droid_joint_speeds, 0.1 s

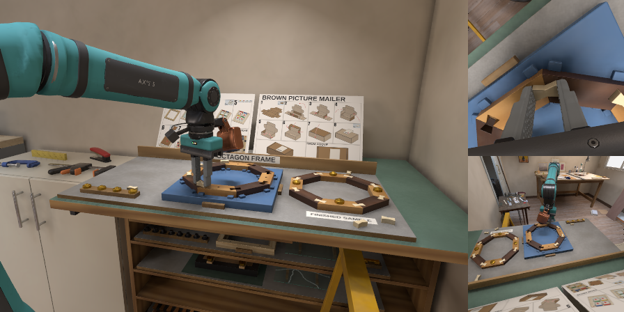R joints 8 -15 116 0 80 3, 493 -58 68, 0 0 -100, 19 98 0, 27. Base. Camera -138 -461 338, 87 42 -26, 44 -90 1

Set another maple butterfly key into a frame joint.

[0.02, 0.02, 0.04, 0.00, -0.06, -0.02, 1.00, 0.000, 0.000, 0.00]
